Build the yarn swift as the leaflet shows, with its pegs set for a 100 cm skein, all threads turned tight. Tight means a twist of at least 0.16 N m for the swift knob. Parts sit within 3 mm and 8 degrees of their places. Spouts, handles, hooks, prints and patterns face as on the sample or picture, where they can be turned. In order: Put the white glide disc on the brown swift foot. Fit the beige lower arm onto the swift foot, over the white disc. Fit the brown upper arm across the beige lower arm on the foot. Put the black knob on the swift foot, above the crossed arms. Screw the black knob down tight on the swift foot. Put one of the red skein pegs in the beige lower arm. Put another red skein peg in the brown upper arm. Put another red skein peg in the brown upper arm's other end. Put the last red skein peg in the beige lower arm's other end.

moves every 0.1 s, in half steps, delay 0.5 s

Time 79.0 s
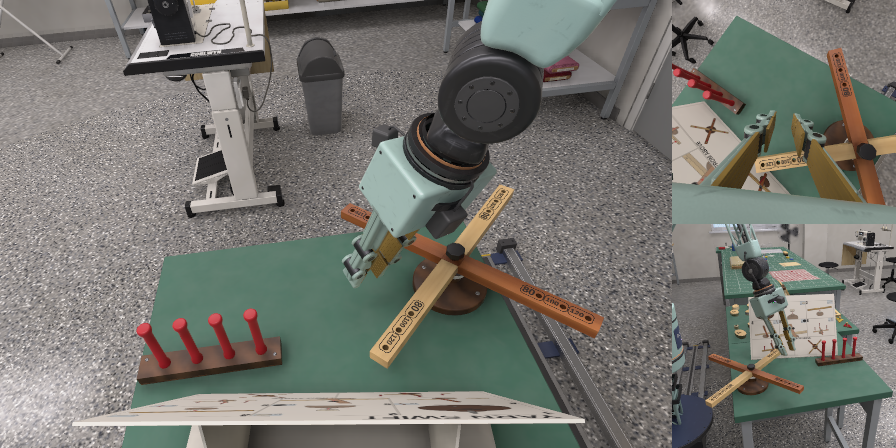C543 R505624357467593518581518556033e577441315

R454512472514466512500
R454514472514466512500
R452516471514466512500
R448516470514468512500
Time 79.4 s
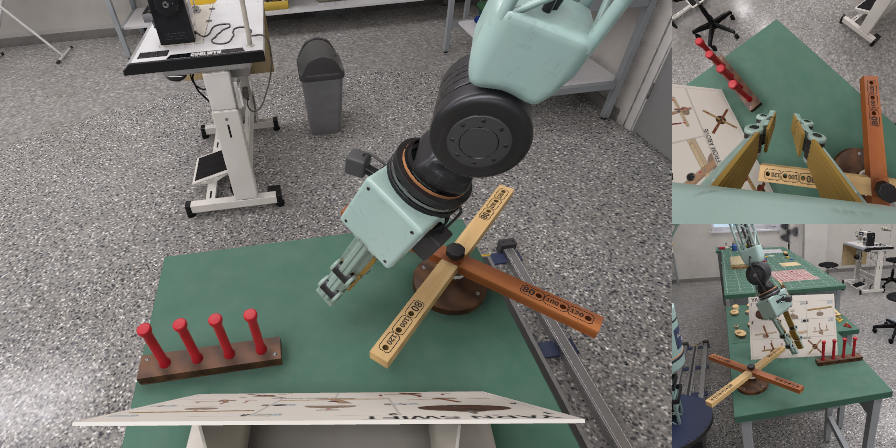C543 R494627350457589518560513579033e572444313

R452518471512474508500
R460516478506484505500
R476508486502492505500
R490504493
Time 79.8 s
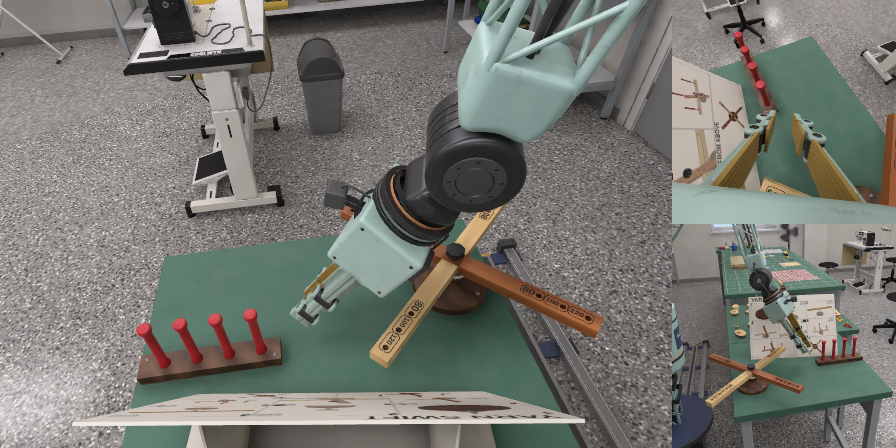C543 R483630344447584515537506593033e566449313

hold
hold
R489508504
R477518506
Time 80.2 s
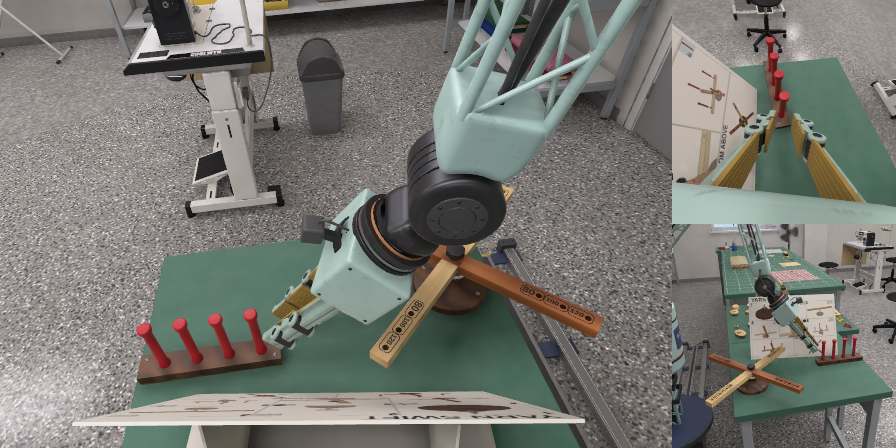C543 R473633338441580512519500598033e560455312

R464530509
R459534511
R464530509
R476522504
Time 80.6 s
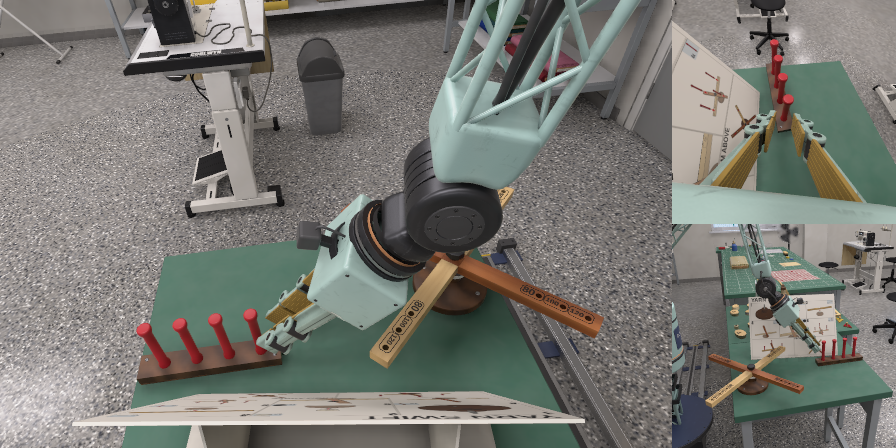C543 R472634337439579511518500598033e559456312

R487508500499500502500
R496502500
hold
R502500501500500500474
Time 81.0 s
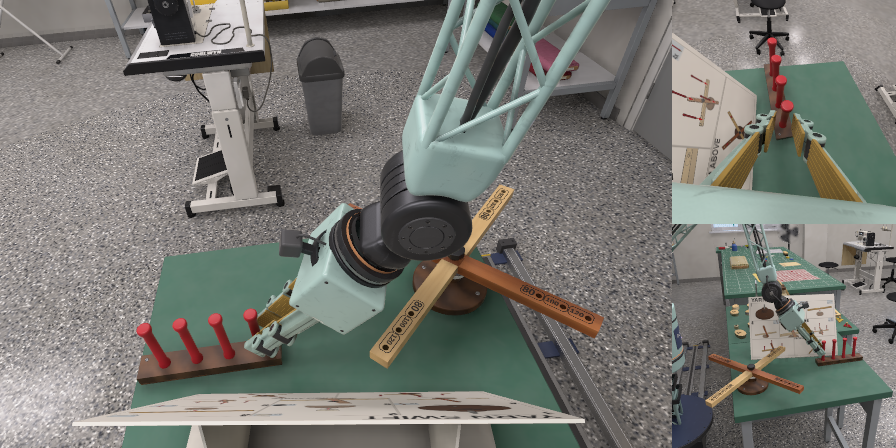C543 R467638339440579511518500598033e554462313

hold
R500500500
hold
hold
